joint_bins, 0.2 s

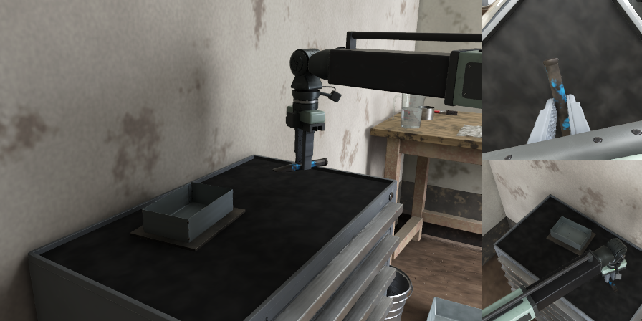R joints 63 260 0 -90 103, 401 -697 1049, 1 0 -100, -24 97 0, 19. Torso joints 806. Camera 793 383 1408, -20 -94 -29, -98 21 -1

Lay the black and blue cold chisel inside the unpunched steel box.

128 129 128 128 128 0 136
